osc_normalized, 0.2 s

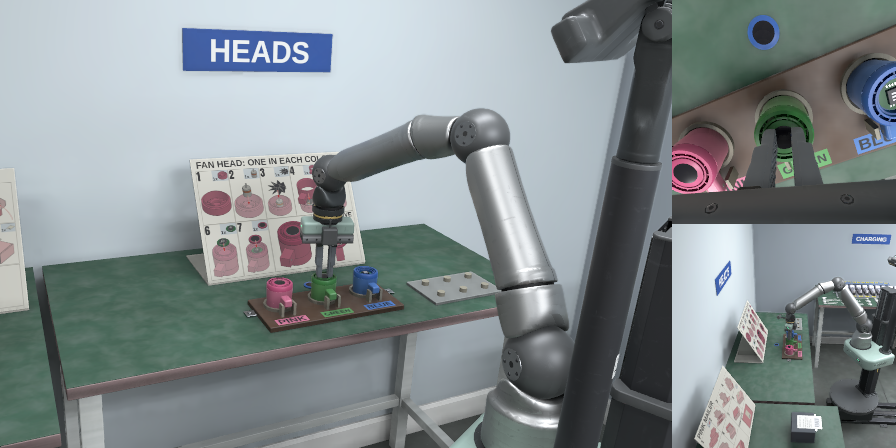R 576 -135 78, 0 0 -100, -68 -73 0, 13. Base. Camera -229 933 644, 56 -76 -32, -79 -61 6

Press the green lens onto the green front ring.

[0.045, -0.031, 0.093, 0.000, 0.000, 0.007, 0.77, 0.000, 0.000, 0.000]
